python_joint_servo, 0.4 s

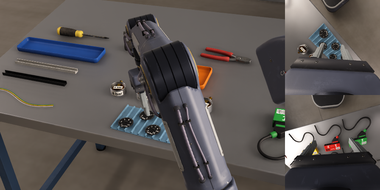R joints -42 36 -2 66 -14 91 41, 444 35 192, 0 0 -100, 0 100 0, 110. L joints 28 14 -16 77 -7 84 7, 345 523 106, -5 -15 -99, -77 63 -6, 56. Torso joints 406. Camera -485 -27 892, 65 47 -60, 53 -85 -9
right.servo_j([-0.725, 0.624, -0.032, 1.155, -0.247, 1.591, 0.719])
right.gripper.move(0.110)
left.servo_j([0.496, 0.237, -0.282, 1.344, -0.114, 1.460, 0.130])
left.gripper.move(0.056)
torso.move(0.406)

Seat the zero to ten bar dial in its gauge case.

left.servo_j([0.604, 0.372, -0.349, 1.171, 0.008, 1.509, 0.275])
